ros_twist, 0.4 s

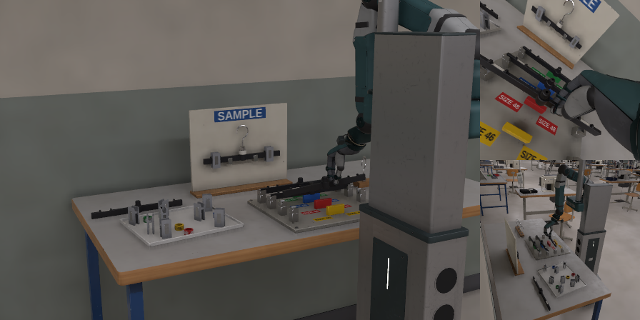R -40 436 101, -14 0 -99, 0 100 0, 3, tips 14 37 125, 21 55 125, 4 55 126. Base. Camera -1023 -1085 593, 39 89 -23, 92 -40 -1

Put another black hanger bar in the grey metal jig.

twist: {linear: {x: 0.001, y: 0.021, z: -0.011}, angular: {x: 0.07, y: 0.00, z: 0.00}}
gripper: {position: 0.000}
thumb: {thumb_x: 0.000, thumb_y: 0.000, thumb_z: 0.000}
index: {index_x: 0.000, index_y: 0.000, index_z: 0.000}
middle: {middle_x: 0.000, middle_y: 0.000, middle_z: 0.000}
cmd_vel: {linear: {x: 0.000, y: 0.000}, angular: {z: 0.000}}
